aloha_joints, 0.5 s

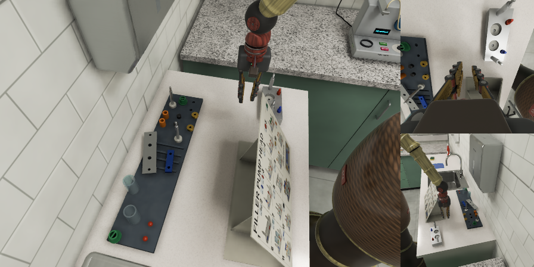R joints 18 22 33 94 0 31 59, 546 -166 141, -1 0 -100, -97 -22 0, 25. Torso joints 431. Base. Camera 480 479 779, 21 -56 -81, -94 -33 -1
[0.315, 0.379, 0.581, 1.641, 0.006, 0.542, 1.026, 0.19, 0.431, 0.000, 0.000, 0.000]

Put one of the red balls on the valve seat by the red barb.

[0.085, 0.419, 0.556, 1.580, 0.010, 0.584, 1.261, 0.19, 0.431, 0.000, 0.000, 0.000]
